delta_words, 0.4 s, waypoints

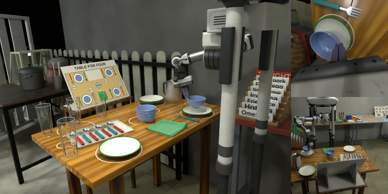R 231 378 1319, 24 97 -8, -92 25 31, 1. Base. Camera 1216, -1 27 96, 100 5 0

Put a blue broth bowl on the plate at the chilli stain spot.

R right 7 down 32 away 2 ccw 3 open 19 B500500500
